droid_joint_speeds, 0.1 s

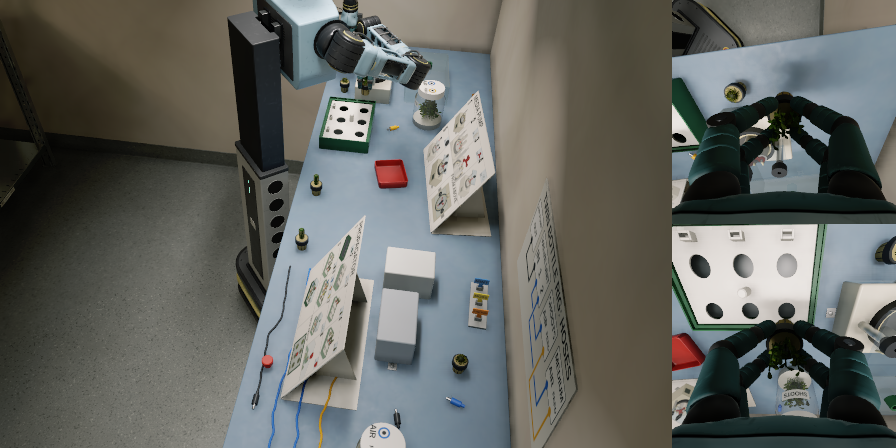R joints 62 6 -88 95 62 -92 37, 349 68 167, -1 -1 -100, 62 79 -1, 17, tips 19 -16 131, 19 17 131, -19 19 130, -19 -18 131. L joints 84 69 -107 100 84 -69 -103, 450 359 166, 0 0 -100, 72 70 0, 11, tips 19 14 130, 19 -14 130, -19 -13 130, -19 14 129. Torso joints 882. Base. Camera -742 -1564 1425, 36 60 -71, 87 -50 2

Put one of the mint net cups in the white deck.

[-0.20, -0.04, -0.18, -0.26, -0.20, 0.28, -0.09, 0.98, 0.000, 0.000, 0.000, 0.000, 0.000, 0.000, 0.000, 0.000, 0.000, 0.000, 0.000, 0.000, 0.00, 0.00, 0.00, -0.01, 0.00, 0.00, -0.01, 1.00, 0.000, 0.000, 0.000, 0.000, 0.000, 0.000, 0.000, 0.000, 0.000, 0.000, 0.000, 0.000, 0.000, 0.000, 0.000, 0.00]
